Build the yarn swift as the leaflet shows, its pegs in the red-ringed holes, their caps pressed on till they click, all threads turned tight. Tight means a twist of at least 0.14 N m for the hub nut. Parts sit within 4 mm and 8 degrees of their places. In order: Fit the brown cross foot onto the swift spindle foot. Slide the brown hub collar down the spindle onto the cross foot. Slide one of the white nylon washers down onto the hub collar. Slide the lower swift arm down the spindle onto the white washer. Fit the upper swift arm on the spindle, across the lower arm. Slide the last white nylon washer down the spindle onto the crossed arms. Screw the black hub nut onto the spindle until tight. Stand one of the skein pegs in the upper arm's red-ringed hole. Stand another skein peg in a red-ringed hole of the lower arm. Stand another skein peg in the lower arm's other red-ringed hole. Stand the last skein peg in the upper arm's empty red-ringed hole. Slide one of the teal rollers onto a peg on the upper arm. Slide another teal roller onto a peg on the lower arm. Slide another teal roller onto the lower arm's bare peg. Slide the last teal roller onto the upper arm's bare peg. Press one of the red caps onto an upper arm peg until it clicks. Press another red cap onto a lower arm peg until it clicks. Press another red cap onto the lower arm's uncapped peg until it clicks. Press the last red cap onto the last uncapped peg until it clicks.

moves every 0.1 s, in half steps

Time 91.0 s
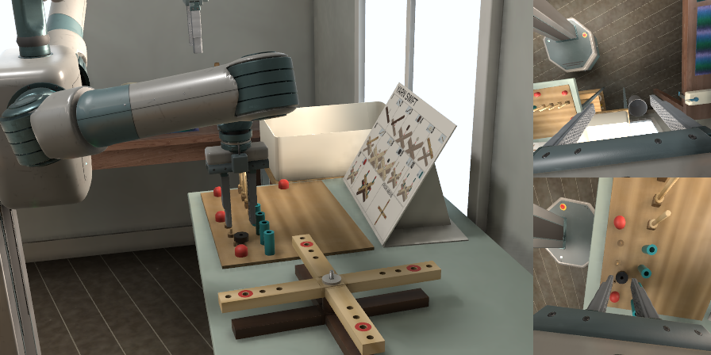C521 R478656599500600500598500521041e494562520 L444585755500600500482500598128e360532758

hold
hold
hold
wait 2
R500498496
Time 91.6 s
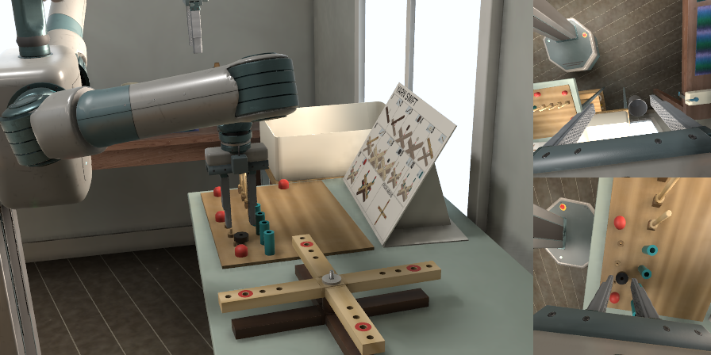C521 R478656599500600500598500521041e494562520 L444585755500600500482500598128e359532758

hold
R500498496
hold
hold
hold
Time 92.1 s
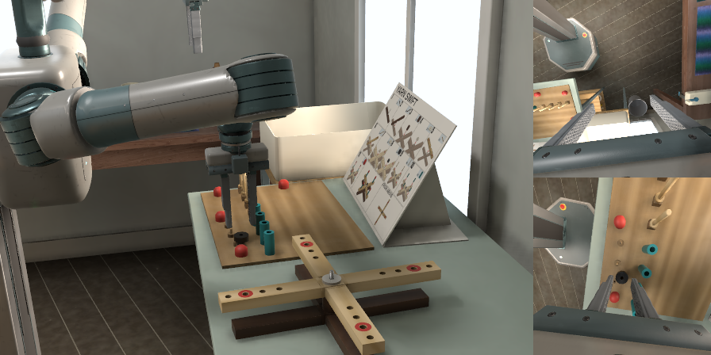C521 R478656598500600500598500521041e494562519 L444585755500600500482500598128e360532758

R498510497
R498522497500498500500
R496532498
R499534498
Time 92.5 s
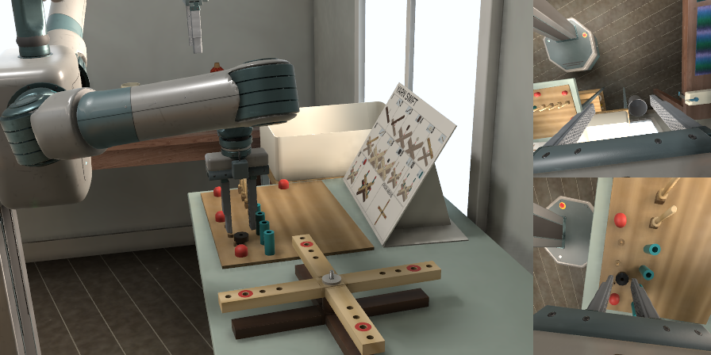C521 R478660598500600500598500522041e494564520 L444585755500600500482500598128e360532758

R499534498e506520506
R499532498e505518509
R497524499
R497516499
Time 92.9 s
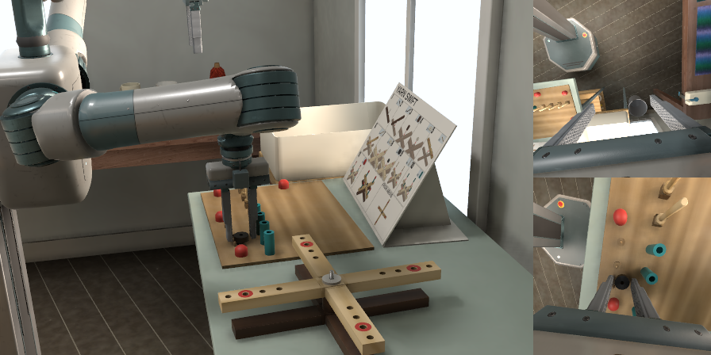C521 R478665598500600500598500522041e495567521 L444585755500600500482500598128e360532758

hold
hold
hold
R498498497500500500480
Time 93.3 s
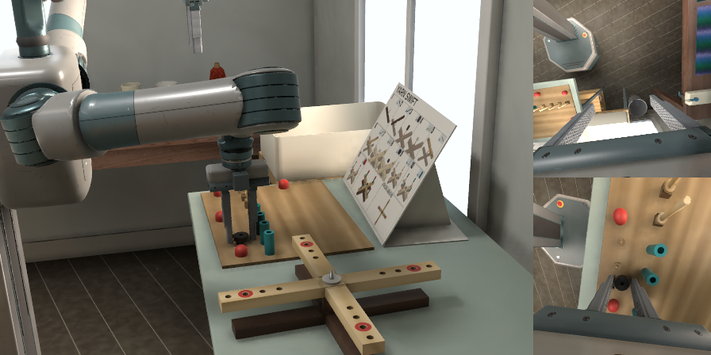C521 R478666598500600500598500522041e495568521 L444585755500600500482500598128e359532758

hold
hold
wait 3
R499476498
R501452497
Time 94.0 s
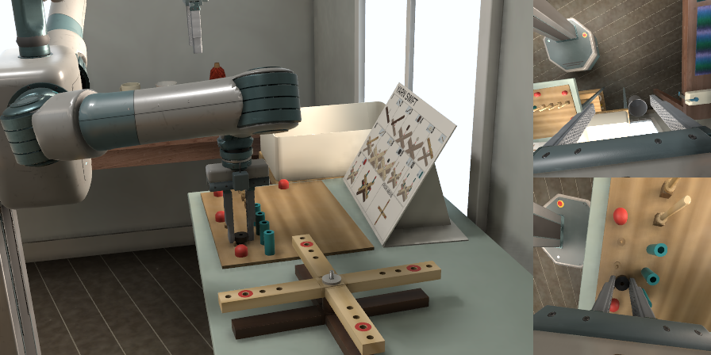C521 R478665598500600500598500522032e495568521 L444585755500600500482500598128e360532758

R506428490502496499500
R510418478500492500500
R519428461500478500500
R527442447500466500500e471470438
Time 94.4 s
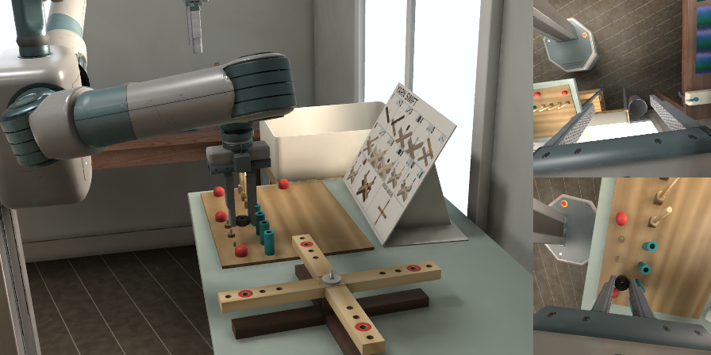C521 R480653596500600500596500526032e492561515 L444585755500600500482500598128e359532758

R535460436500456500500e468480428
R537470432500452500500
R540474429500450500500
R540476429500448500500
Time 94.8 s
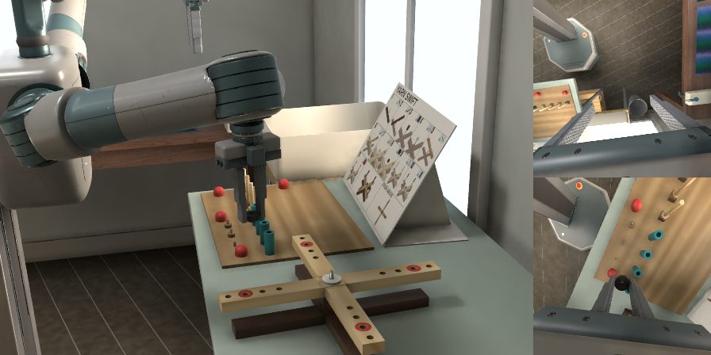C521 R486648585500600500587500550032e487558503 L444585755500600500482500598128e360532758

R540476429500448500500
R539478427499448498500
R540478429499450498500
R540478429499450498500e463504440
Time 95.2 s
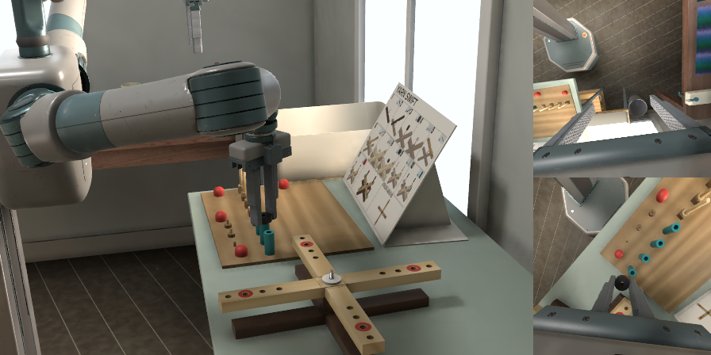C521 R492644574500600500569500573032e481560491 L444585755500600500482500598128e360532758

R540478429500450500500e462504443
R540478429500448500500e463502448
R539478427500448500500
R540476429499448498500
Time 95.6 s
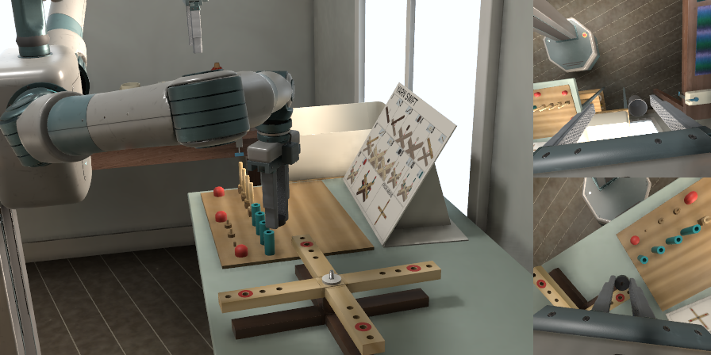C521 R499641563500600501545499589032e474561482 L444585755500600500482500598128e359532758

R540476429499450498500
R540476429499450498500
R540478429500450500500
R540478429498450501500
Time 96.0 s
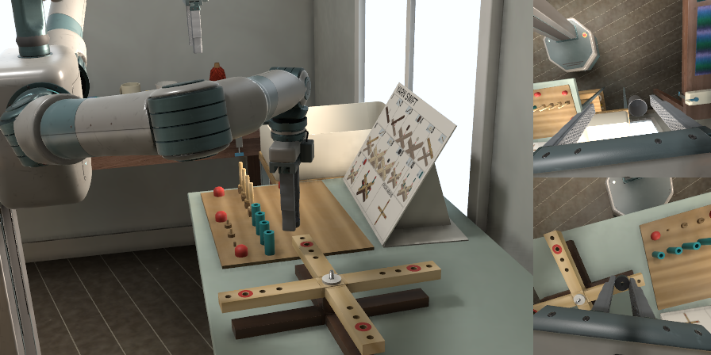C521 R506637551500600501519499598032e469563474 L444585755500600500482500598128e360532758

R540478429497450499500
R538478430499448498500e474502476
R540476429499448498500
R540476429500448500500
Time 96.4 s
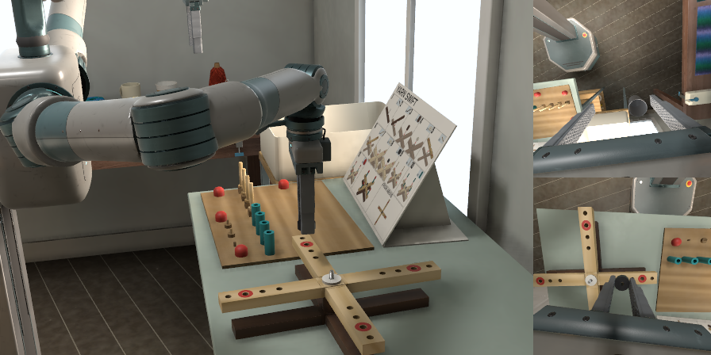C521 R512634542500600500494500600032e464564470 L444585755500600500482500598128e360532758

R540476429500450500500
R540478429499450498500
R538480430499450498500
R536484431499452498500
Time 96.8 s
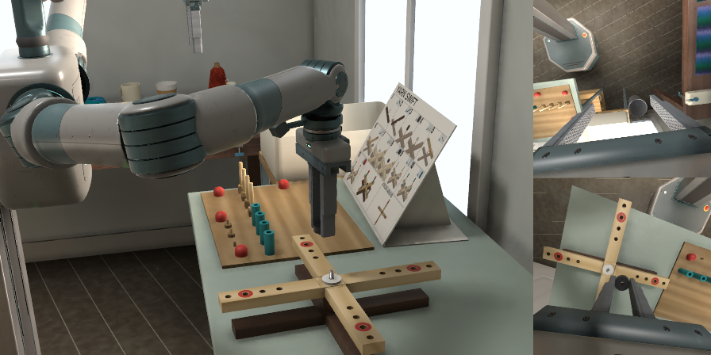C521 R519630529500600501463499593032e461565466 L444585755500600500482500598128e360532758

R528502445500462500500
R521520460
R510524478499488498500
R503516489499496498500
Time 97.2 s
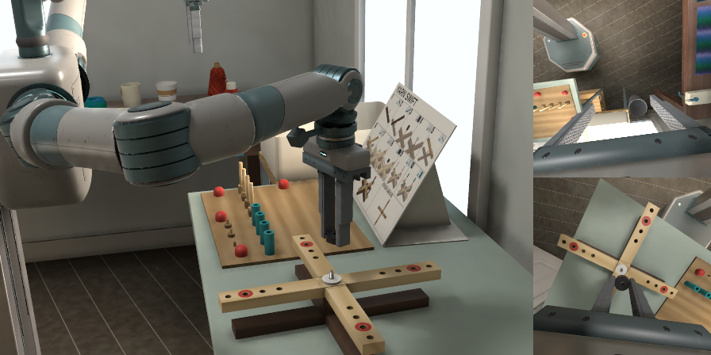C521 R523632521499600501448499585032e460567465 L444585755500600500482500598128e360532758

hold
hold
hold
R500498500
R497504499
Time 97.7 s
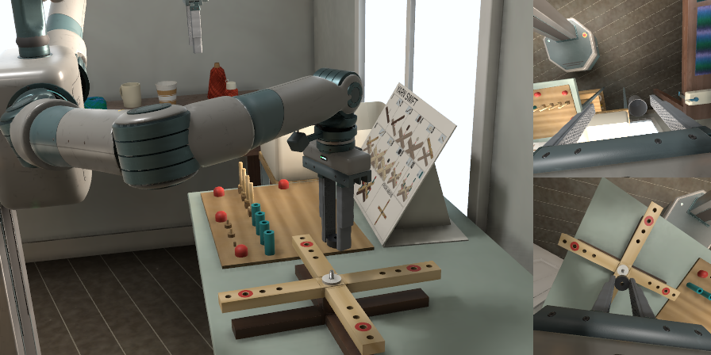C521 R523633521500600500447500585032e459568465 L444585755500600500482500598128e360532758

R491516496e500500500
R487528494
R486534492
R487534494
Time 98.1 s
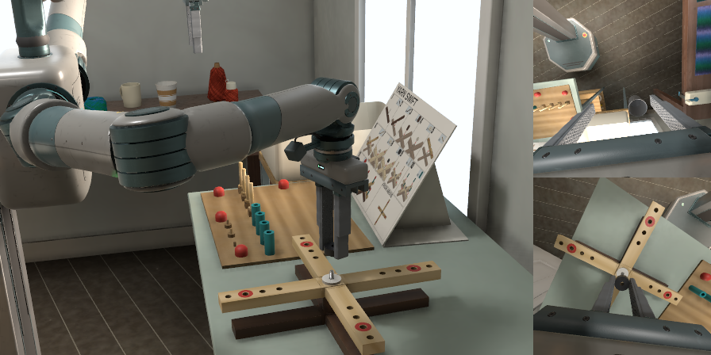C521 R522637520500600500447500585032e458568464 L444585755500600500482500598128e360532758

R490532494
R493528495
R496522498
R497518499
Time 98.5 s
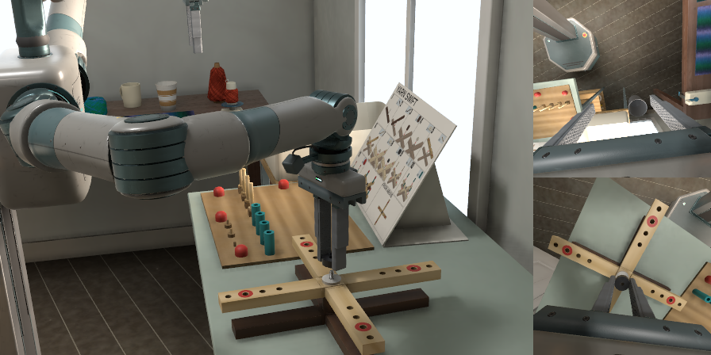C521 R521642520500600500447500585032e458570463 L444585755500600500482500598128e360532758

R497516499
R497514499
R497514499
R499514498
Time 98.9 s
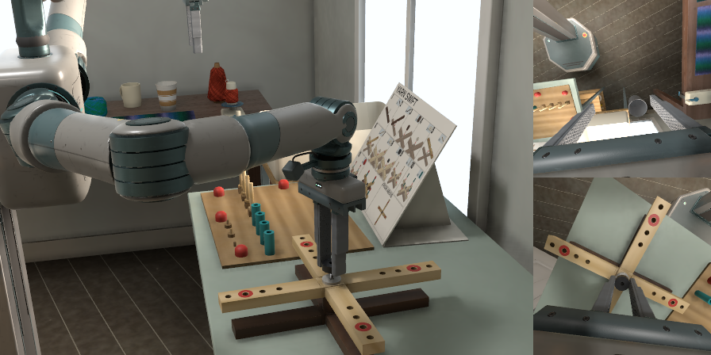C521 R521645520500600500447500585032e458571463 L444585755500600500482500598128e360532758

R500514500
R500510500
R498506501
hold
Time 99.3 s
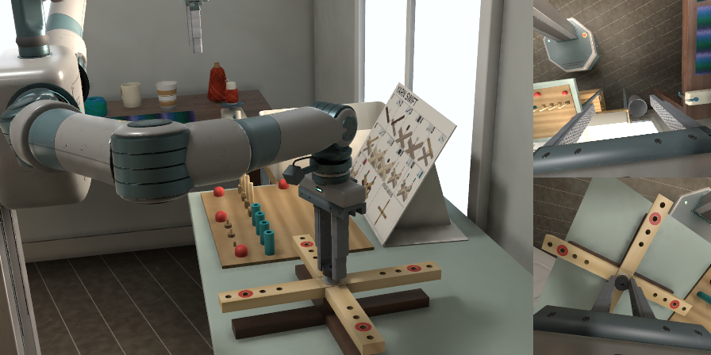C521 R521646520500600500447500585032e458572463 L444585755500600500482500598128e360532758

hold
R497502499500546500500
R497502499500592500500e501494502
R497502499500628500500
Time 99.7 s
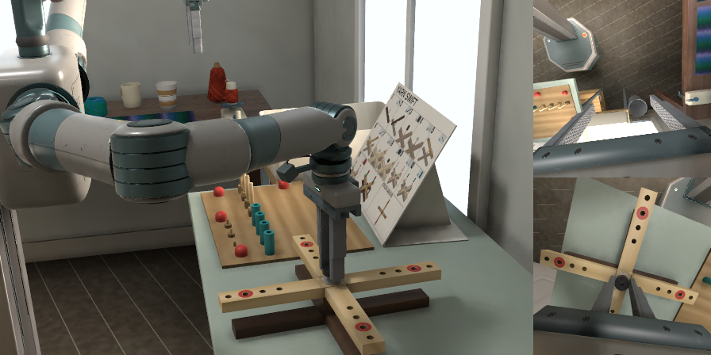C521 R521646520500600500473500596031e458572463 L444585755500600500482500598128e360532758

R497502499500642500500
R497502499500648500500
R497502499500650500500e505496504
R497502499500650500500
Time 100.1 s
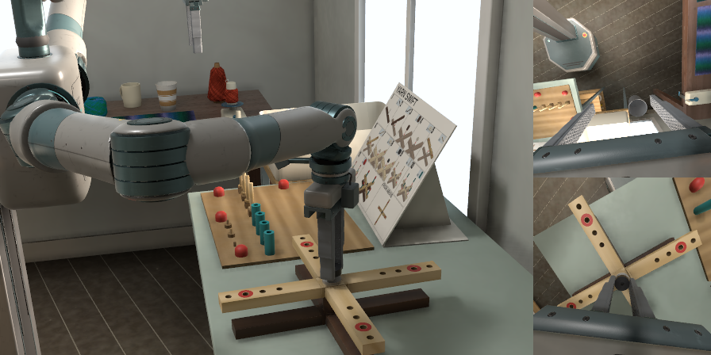C521 R521646520500600500542500591031e458571463 L444585755500600500482500598128e360532758

R497502499500648500500
R497502499500648500500e501492502
R497502499500650500500
R497502499500650500500
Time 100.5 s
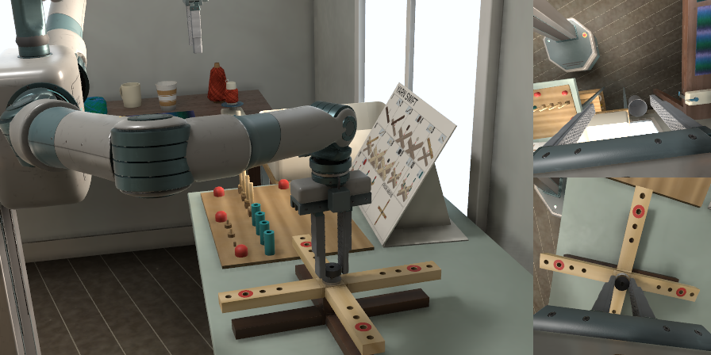C521 R521646520500600500598500521031e458570463 L444585755500600500482500598128e360532758

R497502499500650500500
R497502499500650500500e501494502
R497502499500650500500
R497502499500650500500
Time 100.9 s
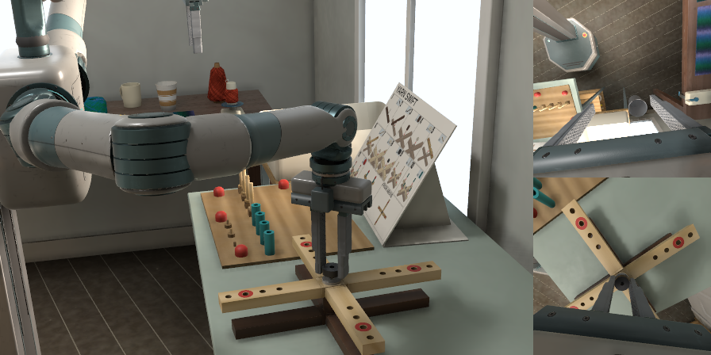C521 R521646520500600500587500451031e458570463 L444585755500600500482500598128e360532758

R497502499500650500500
R497502499500650500500e501492502
R497502499500650500500
R497502499500650500500
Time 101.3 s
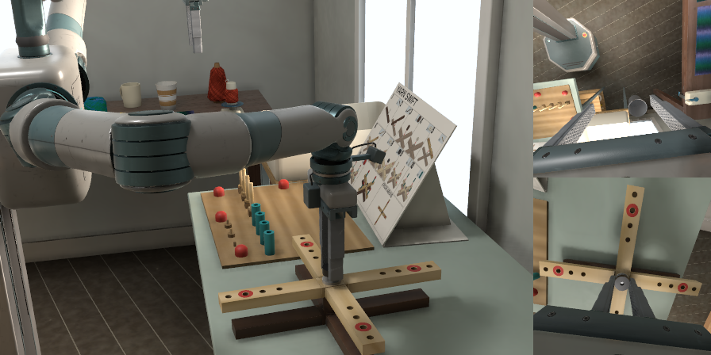C521 R521646520500600500522500403031e458569463 L444585755500600500482500598128e360532758

R497502499500650500500
R497502499500648500500e501494502
R497502499500648500500
R497502499500650500500
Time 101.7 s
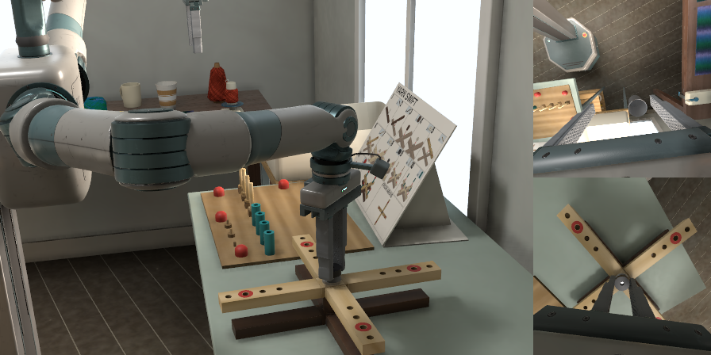C521 R521646520500600500435500424031e458568464 L444585755500600500482500598128e360532758

R497502499500650500500
R497502499500650500500e502492503
R497502499500650500500
R497502499500650500500
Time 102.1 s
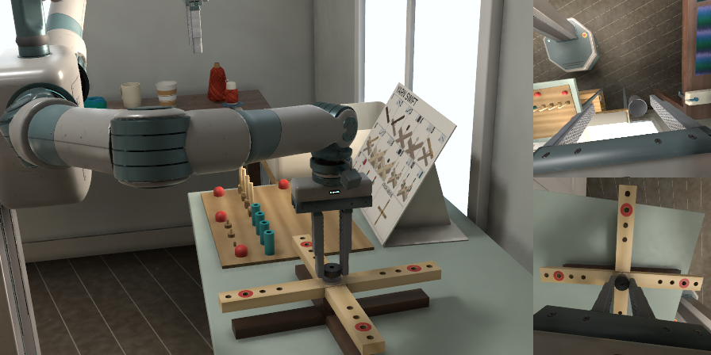C521 R521646520500600500400500496031e458567464 L444585755500600500482500598128e360532758

R497502499500642500500
R497502499500604500500
hold
hold
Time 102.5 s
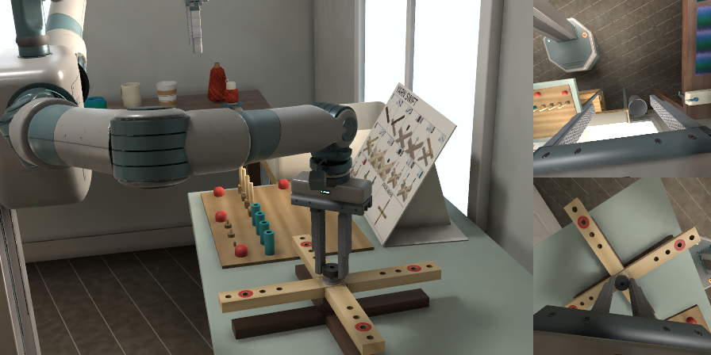C521 R521646520500600500412500548031e458567464 L444585755500600500482500598128e360532758

hold
hold
hold
R497502499500502500510
hold
